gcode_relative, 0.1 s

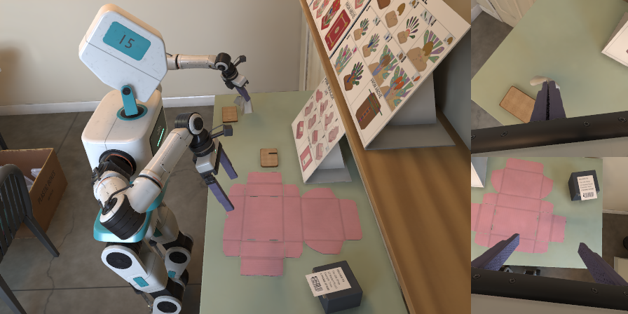R 410 -236 299, 37 0 -93, 0 -100 0, 128. L 406 596 123, 34 31 -89, 72 -69 3, 2. Base. Camera 540 -1167 1171, -9 78 -62, 100 7 -6

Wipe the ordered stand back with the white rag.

T2 G91 G1 X-16.5 Y-3.9 Z-16.5 A-1.7 B1.9 C1.9 S5.6
